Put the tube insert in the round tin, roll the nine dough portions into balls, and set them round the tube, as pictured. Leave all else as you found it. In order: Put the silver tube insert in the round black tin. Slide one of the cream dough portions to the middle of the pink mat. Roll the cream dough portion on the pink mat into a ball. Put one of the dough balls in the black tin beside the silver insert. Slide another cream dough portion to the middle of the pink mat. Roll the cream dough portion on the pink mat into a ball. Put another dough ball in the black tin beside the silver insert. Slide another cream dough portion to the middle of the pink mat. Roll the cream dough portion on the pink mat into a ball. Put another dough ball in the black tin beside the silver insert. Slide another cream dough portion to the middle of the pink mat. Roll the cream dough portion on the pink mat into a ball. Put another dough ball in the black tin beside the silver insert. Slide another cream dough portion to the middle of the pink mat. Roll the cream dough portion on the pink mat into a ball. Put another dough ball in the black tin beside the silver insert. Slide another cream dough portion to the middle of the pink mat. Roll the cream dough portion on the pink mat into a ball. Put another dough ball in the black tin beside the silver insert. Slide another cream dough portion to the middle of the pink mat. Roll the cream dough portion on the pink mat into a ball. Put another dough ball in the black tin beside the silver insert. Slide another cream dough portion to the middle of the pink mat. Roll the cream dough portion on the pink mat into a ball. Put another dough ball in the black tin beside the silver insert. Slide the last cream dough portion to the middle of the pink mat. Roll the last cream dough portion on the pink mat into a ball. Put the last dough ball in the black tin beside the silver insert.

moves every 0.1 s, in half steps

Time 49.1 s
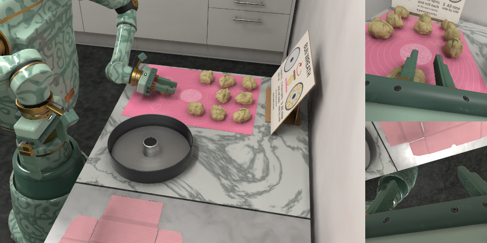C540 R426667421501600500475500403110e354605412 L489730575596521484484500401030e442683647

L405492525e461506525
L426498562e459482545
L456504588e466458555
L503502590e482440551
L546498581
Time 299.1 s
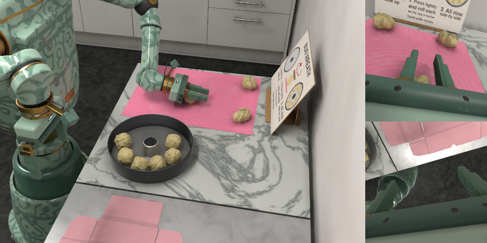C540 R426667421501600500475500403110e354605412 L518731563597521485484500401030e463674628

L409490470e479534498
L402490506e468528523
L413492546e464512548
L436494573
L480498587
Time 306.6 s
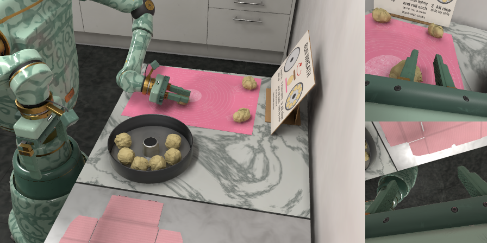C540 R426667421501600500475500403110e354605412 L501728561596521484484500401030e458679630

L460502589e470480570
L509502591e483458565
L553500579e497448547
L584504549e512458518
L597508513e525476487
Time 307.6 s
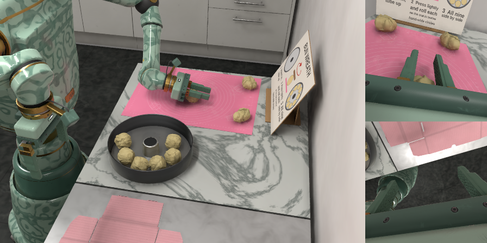C540 R426667421501600500475500403110e354605412 L522730567597521485484500401030e463673629

L415492449e489534480
L403490489e479528508
L403490524e468520534
L426496562e465504557
L454502587e468482569
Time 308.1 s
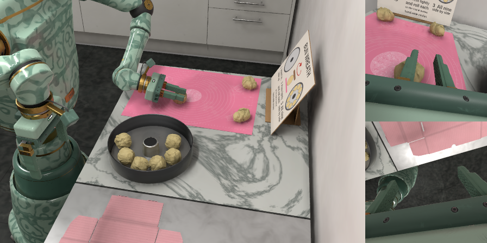C540 R426666421501600500475500403110e354605412 L498728564596521485484500401030e457679633

L502500592e482460566
L547498583
L582502552
L595508517
L591510476e535492458
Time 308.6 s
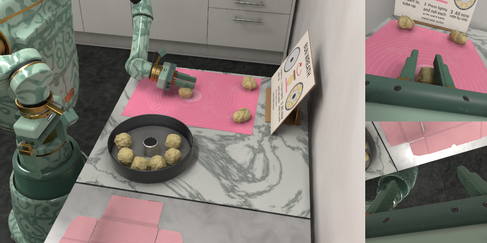C540 R426666421501600500475500403110e354605412 L509729581597520484484500401030e457669642

L576508443e540504437
L540506417e533518429
L497502405e520530432
L451496422e502534455
L418490448e488536482
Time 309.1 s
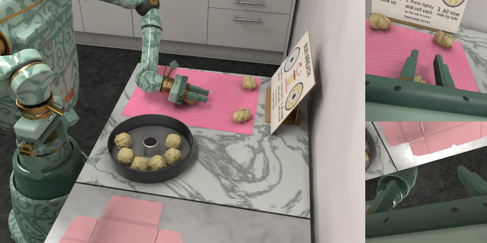C540 R426667421501600500475500403110e354605412 L518730561597521485484500401030e464674627

L408490487e476530509
L412490517e472522529
L436492532
L463494530
L483482519
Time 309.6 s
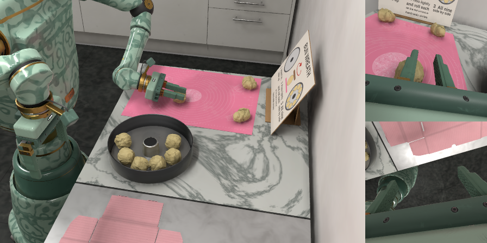C540 R426666421501600500475500403110e354605412 L499727563596521484484500401030e458678632

L489470504
L469478487
L447494477
L460500483
L485500494
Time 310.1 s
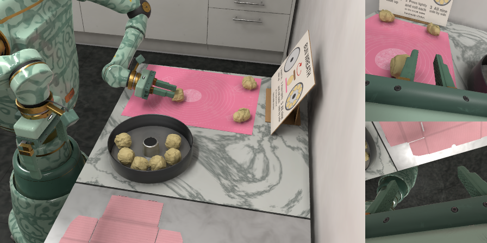C540 R426667421501600500475500403110e354605412 L490724561597521485484500401030e455682632

hold
L500500500
L498500499500500500540
L498498499500500500540
L500498500500500500537
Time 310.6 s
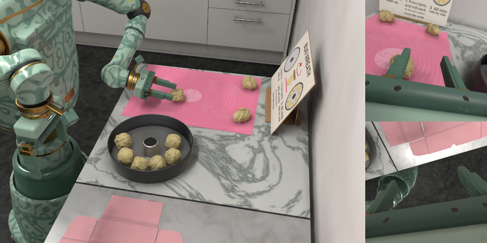C540 R426666421501600500475500403110e354605412 L490724560597521485484500401057e455682632

hold
L501500503499500502500
L506502511503500514500
L511504520505500528500e517456522
L513504525507500535500
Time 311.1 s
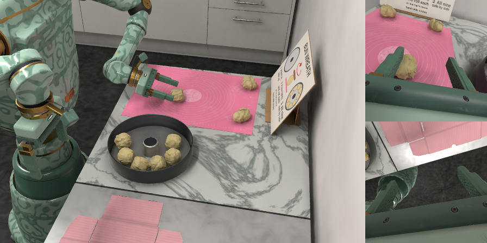C540 R426667421501600500475500403110e354605412 L491724562595528485484500401078e457678635

L513506525506500537500
L511506524506500537500
L510506522506500537500
L508512517506500537500
L505518513507500535500
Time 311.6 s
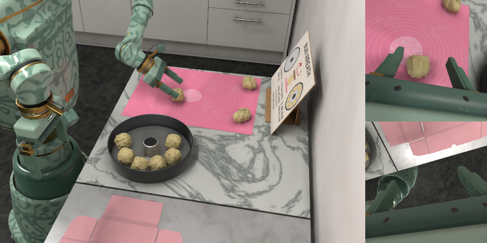C540 R426667421501600500475500403110e354605412 L495727569577562487484500401078e459664642

L504522511507500535500
L503526508504500536500
L500528504504498536500
L499530502507498535500
L500530500507500535500e522480479
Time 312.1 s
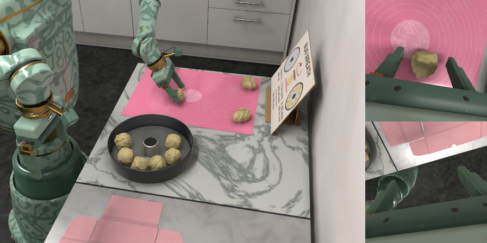C540 R426666421501600500475500403110e354605412 L495733570555583491485500401078e463658641

L498528499506500533500
L498516499503500519500
hold
L499498502
hold
